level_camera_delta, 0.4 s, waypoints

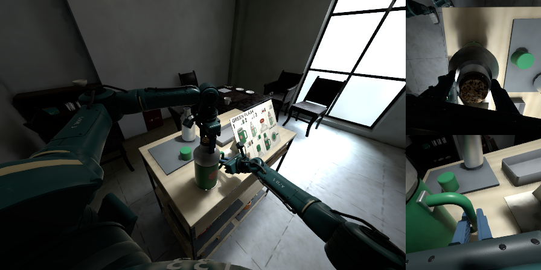R 94 500 488, -56 49 67, 77 1 64, 13. L 17 349 426, 0 100 0, -44 0 90, 67. Base. Head 33 35. Camera 1447, 0 58 82, 100 0 0

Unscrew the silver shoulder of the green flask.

R500500500500500500487 L500500500500500500454 B500500500
